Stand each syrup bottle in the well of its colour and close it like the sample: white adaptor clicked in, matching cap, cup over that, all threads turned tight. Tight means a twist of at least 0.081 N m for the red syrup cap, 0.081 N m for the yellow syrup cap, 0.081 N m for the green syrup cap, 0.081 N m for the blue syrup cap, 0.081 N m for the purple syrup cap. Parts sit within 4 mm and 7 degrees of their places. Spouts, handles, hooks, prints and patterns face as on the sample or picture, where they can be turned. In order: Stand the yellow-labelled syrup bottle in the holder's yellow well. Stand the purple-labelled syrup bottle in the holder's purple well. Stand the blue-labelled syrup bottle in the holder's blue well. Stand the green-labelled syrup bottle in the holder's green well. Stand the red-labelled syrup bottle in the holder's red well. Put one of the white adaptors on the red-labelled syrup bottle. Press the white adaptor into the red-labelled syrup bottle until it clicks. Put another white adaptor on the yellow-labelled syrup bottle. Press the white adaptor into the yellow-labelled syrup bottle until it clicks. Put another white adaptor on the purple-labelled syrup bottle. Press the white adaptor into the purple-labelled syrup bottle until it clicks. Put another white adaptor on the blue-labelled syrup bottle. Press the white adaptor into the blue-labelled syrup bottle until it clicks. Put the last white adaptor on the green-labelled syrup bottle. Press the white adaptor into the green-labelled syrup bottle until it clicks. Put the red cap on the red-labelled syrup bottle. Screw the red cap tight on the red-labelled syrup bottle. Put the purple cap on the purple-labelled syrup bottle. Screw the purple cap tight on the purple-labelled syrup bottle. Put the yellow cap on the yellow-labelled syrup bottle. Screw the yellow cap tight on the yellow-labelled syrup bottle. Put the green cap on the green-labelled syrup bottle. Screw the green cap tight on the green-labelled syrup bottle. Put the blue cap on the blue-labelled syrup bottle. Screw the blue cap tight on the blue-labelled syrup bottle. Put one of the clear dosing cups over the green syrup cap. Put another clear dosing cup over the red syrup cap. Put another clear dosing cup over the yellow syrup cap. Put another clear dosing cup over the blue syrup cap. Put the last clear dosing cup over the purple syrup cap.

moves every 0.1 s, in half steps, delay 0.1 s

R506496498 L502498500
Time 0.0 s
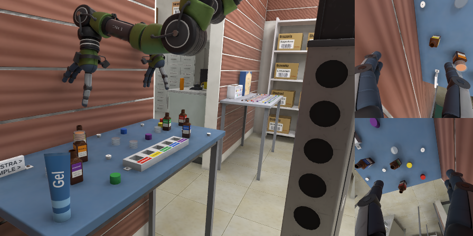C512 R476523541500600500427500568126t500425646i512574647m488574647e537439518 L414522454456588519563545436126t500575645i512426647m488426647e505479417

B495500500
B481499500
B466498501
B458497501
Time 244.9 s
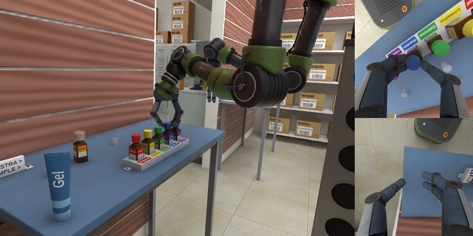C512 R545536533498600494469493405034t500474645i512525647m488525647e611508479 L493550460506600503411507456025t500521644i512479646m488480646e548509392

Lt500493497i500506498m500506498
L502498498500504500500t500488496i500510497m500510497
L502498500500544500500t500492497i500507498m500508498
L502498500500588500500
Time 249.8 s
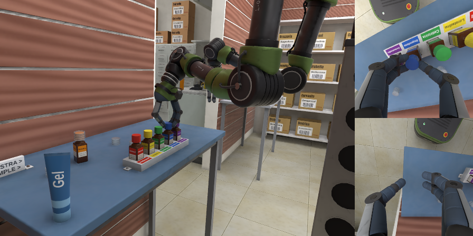C512 R545536533498600494469493405034t500474645i512525647m488525647e611508479 L493551460506600503411506455016t500516643i512482646m488484645e548509393

L500498502502636502500i500519493
L500498502502628502500t500486495i500514495m500512496
L500498502502592502500t500495498i500505499m500504499
L500498500502550502500t500501500i500499500m500499500
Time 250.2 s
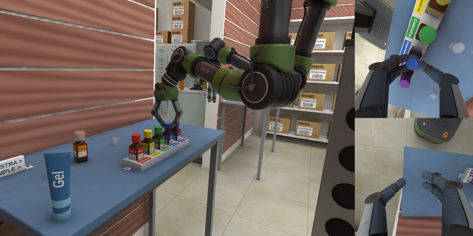C512 R545536532498600494469493405034t500474645i512525647m488525647e611508479 L493551460506600497406507532016t500516643i512482646m488484645e553509385

Lt500502500i500498500m500498500
L502498498502498500500i500497500m500497500
L502498498500456500500
L502498496500412500500t500500499
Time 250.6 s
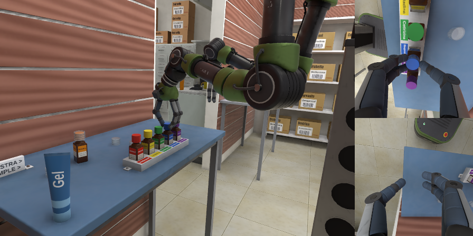C512 R545536533498600494469493405034t500474645i512525647m488525647e611508479 L493551460505600497415506552021t500519644i512480646m488482646e554508383

L500498496500378500500
L500500496500366500500
L500498498500364500500
L502498498500370500500t500502503i500503501m500502501
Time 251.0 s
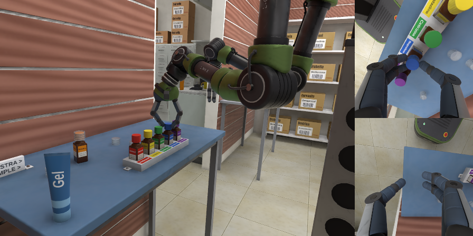C512 R545536532498600494469493405034t500474645i512525647m488525647e611508479 L493551460507600501400507494023t500519643i512478646m488480646e551509388

L500498498498406502500t500501503i500504501m500503501
L500498498498450502500t500500502i500504500
L502498498498482500500t500501500i500502499m500501500
L502498498500504500500t500488496i500510497m500509497
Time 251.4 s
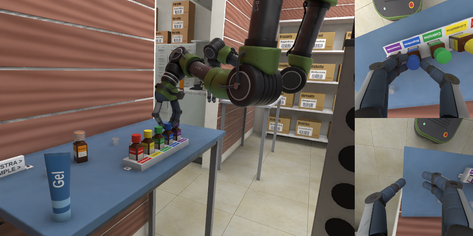C512 R545536533498600494469493405034t500474645i512525647m488525647e611508479 L493551460504600504422506438022t500521645i512481647m488482647e547509395

L502500500500546500500t500479490i500517493m500517493
L500500500500590500500t500482493i500515495m500514495
L502500502500622500500t500486495i500512496m500512496
L500498502502634500500t500487496
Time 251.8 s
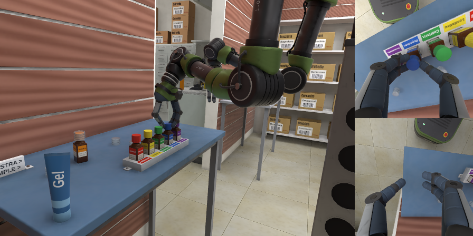C512 R545536533498600494469493405034t500474645i512525647m488525647e611508479 L493551460505600502411506456017t500518644i512484646m488484646e548509392

L502498502502638500500t500486495i500513495m500513495
L500498500502630502500t500485494i500514495m500514495
L500498500502592502500
L500498500504548502500t500486495i500512496m500512496
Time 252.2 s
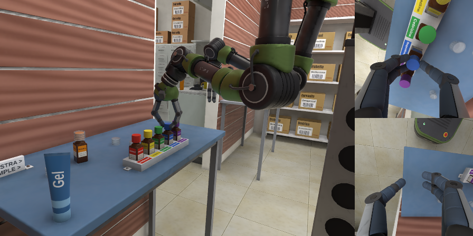C512 R545536532498600494469493405034t500474645i512525647m488525647e611508479 L493551460507600497406507533017t500518644i512484646m488484646e553509385

Lt500487495m500511496
Lt500488496i500511496m500510496
Lt500489496m500509497
Lt500492497i500508497m500507497
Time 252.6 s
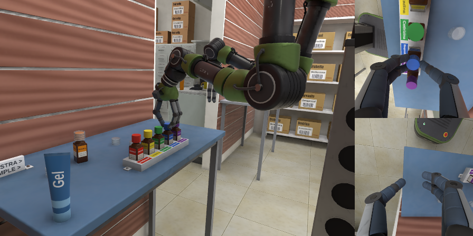C512 R545536533498600494469493405034t500474645i512525647m488525647e611508479 L493551460505600497415506552017t500518644i512483646m488485646e554508383

Lt500497499i500503499m500502499
L500498500500498500500t500501500i500499500m500499500
Lt500502500i500498500m500498500
L502498500498492500500t500503500i500497500m500497500
L502500498498458500500t500503500i500497500m500496500
L502500496500422500500t500498501i500501500m500499500
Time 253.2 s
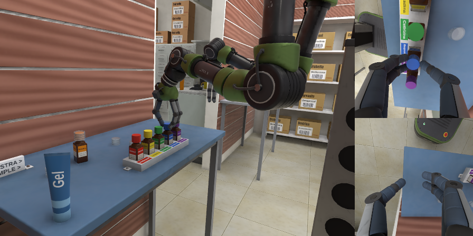C512 R545536532498600494469493405034t500474645i512525647m488525647e611508479 L493551460505600497414506551022t500521645i512481647m488482646e554508383

L500498498500426500500t500495499i500506499m500505499
L500498498500454502500t500483494i500515495m500515495
Lt500474487i500523491m500523491
L502498498500504500500t500474487i500521491m500522491
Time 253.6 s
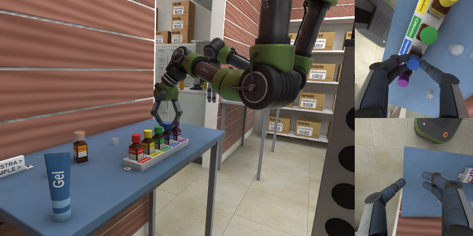C512 R545536533498600494469493405034t500474645i512525647m488525647e611508479 L493551460506600499401506516019t500519644i512483646m488483646e552509386

L502498500500546500500t500477489i500520492m500519492
L502498500500582500500t500479490i500519492m500517493
L500498500500576502500t500480492i500518493m500516494
L500498500502546502500t500481492i500518493m500515494
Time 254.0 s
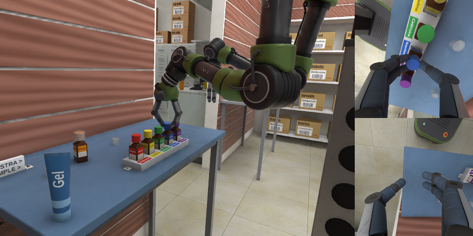C512 R545536532498600494469493405034t500474645i512525647m488525647e611508479 L493551460506600498406507534016t500517644i512483646m488485645e553509385

Lt500482492i500517493
Lt500482493m500514495
Lt500483493i500517493m500513495
Lt500487495i500513495m500510496
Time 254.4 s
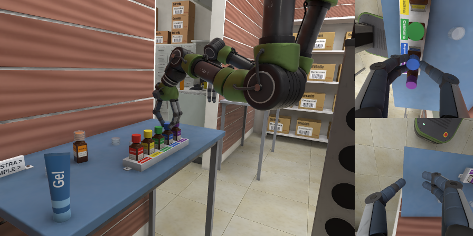C512 R545536533498600494469493405034t500474645i512525647m488525647e611508479 L493551461505600497415506552017t500518644i512483646m488485646e554508383

L500498498500500500500t500496499i500505499m500503499
Lt500501500i500499500m500499500
L500500498t500502500i500498500m500498500
L500500498500496500500t500503500i500497500m500496500
L500500498500470500500m500496500
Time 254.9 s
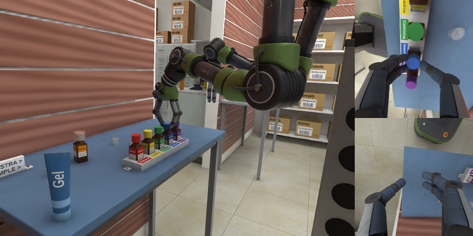C512 R545536533498600494469493405034t500474645i512525647m488525647e611508479 L493551461505600497414506551020t500520644i512480647m488485646e554508383

L500500496500440500500
L502500496500418500500t500499500
L500498496500414500500t500499501i500504500m500501501
L500498498500438500500t500498501m500502501
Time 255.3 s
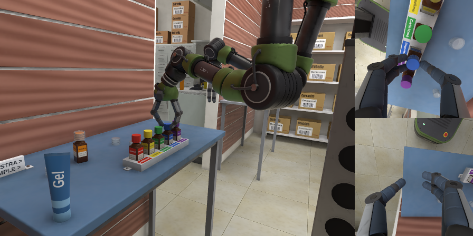C512 R545536532498600494469493405034t500474645i512525647m488525647e611508479 L493551460506600499404506526025t500522644i512478647m488481646e553509385

L500498500500466500500t500498501i500504500
Lt500495499i500505499m500504499
L502500498500502500500t500486495i500511496m500511496
L502500500500530500500t500483492i500514494m500514494
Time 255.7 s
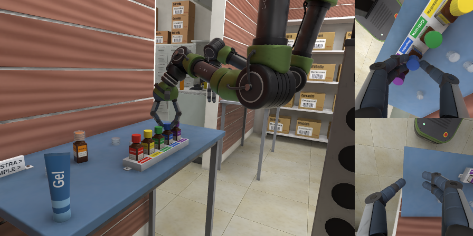C512 R545536533498600494469493405034t500474645i512525647m488525647e611508479 L492551460506600501400506498021t500520645i512482647m488482647e551509387

L502498500500562500500t500486494i500511495m500512495
L502498500500586502500t500487495i500511496m500512496
L502498500500590502500t500486495i500513496m500513496
L502498500502564502500t500483493i500517494m500514495
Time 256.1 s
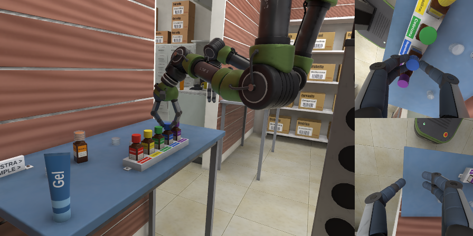C512 R545536533498600494469493405034t500474645i512525647m488525647e611508479 L493551460506600498404507526017t500517644i512483646m488484646e553509385

L500498500t500482492i500518493m500514495
L500498500502512500500t500483493i500517494m500513495
Lt500484494i500516494m500512496
L500498498500504500500
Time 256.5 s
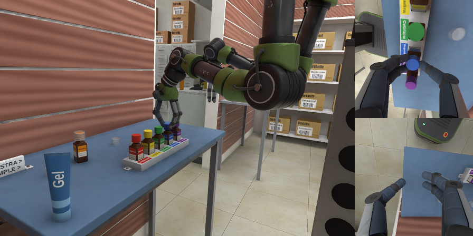C512 R545536532498600494469493405034t500474645i512525647m488525647e611508479 L493551460505600497414506551017t500517644i512483646m488485646e554508383

Lt500485494i500515494m500511496
hold
Lt500489496i500511496m500508497
Lt500496499i500504499m500503499
L502496498500500500500t500501500i500499500m500499500
Lt500502500i500498500m500498500
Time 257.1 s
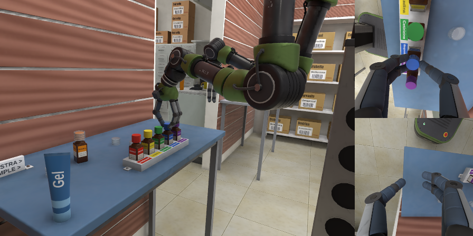C512 R545536533498600494469493405034t500474645i512525647m488525647e611508479 L493551461505600497415506552018t500518644i512482647m488485646e554508383

L502494498t500503500i500498500m500496500
L500480498500498500500t500504500i500497500m500495500
L496466500500494500500t500509500i500491499m500488500
L482458503500492500500t500507501i500493500m500491501
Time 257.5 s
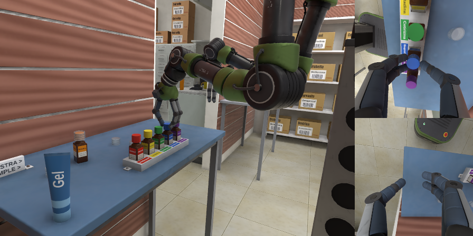C512 R545536532498600494469493405034t500474645i512525647m488525647e611508479 L493550460505600497414506551023t500521644i512479647m488482646e554508384

L463462505500490500500
L435476509500488500500t500502501i500498500
L411494513500486500500m500499500
L392514516500486502500t500501500
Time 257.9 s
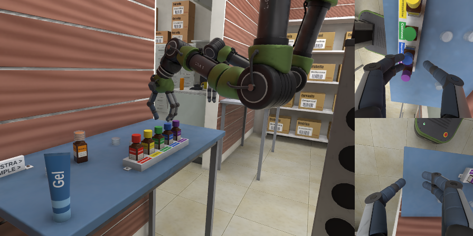C512 R545536532498600494469493405034t500474645i512525647m488525647e611508479 L487544461506600498412506546039t500528645i512472647m488473647e551509389

L382526517500488502500
L381534515500488502500
L381538515500488502500
L386542515500486502500
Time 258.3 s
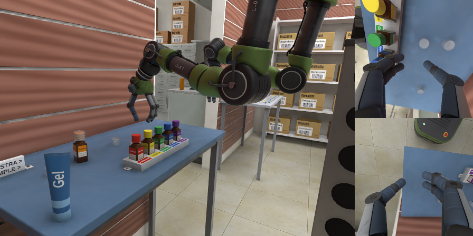C512 R545536533498600494469493405034t500474645i512525647m488525647e611508479 L467547464506600498408506539040t500529645i512472647m488472647e541508399

L394544516500486502500
L413548513502488502500
L433548509502488502500
L460542503
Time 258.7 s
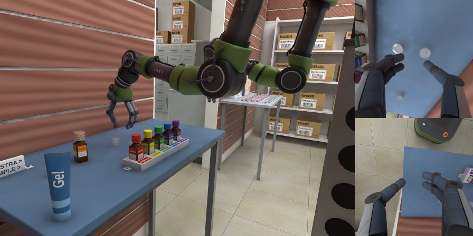C512 R545536532498600494469493405034t500474645i512525647m488525647e611508479 L449555467506600498405506532040t500529645i512472647m488472647e529505408

L482534501500494502500
L496520500
hold
hold
